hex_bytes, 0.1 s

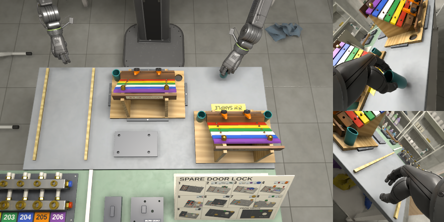R -454 1155 675, 0 100 -10, 20 -10 -97, 30, tips 13 18 104, 20 61 105, 5 61 106, -8 34 56, -18 33 50. L 275 1151 613, 1 100 0, 64 0 77, 30, tips 14 -17 104, 17 -59 105, 4 -60 105, -8 -34 55, -18 -33 50. Base. Camera 1246, 0 94 34, 100 0 0

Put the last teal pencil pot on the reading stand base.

8008008008008008009FD8008008008008008008008008008008008008008008008C37767B57F17FA717CE7800800800800800800800800800800800800800800800800800800
